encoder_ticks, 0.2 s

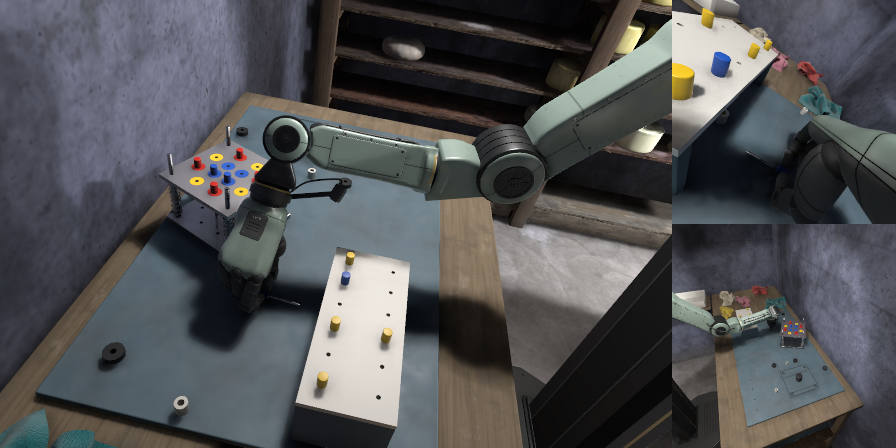R joints -7 35 60 35 -83 -72, 686 201 899, -1 0 -100, 20 98 0, 0, tips 22 41 128, 25 68 130, 8 53 83, -13 49 74. Torso joints 732. Base. Camera 547 664 1493, 5 -75 -66, -98 -17 12
1965,2446,2733,2445,1100,1232,0,22,41,128,25,68,130,8,53,83,-13,49,74,732,0,0,2048

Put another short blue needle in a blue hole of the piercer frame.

1965,2447,2753,2444,1082,1243,0,23,45,127,26,64,129,8,53,80,-13,50,71,732,0,0,2048
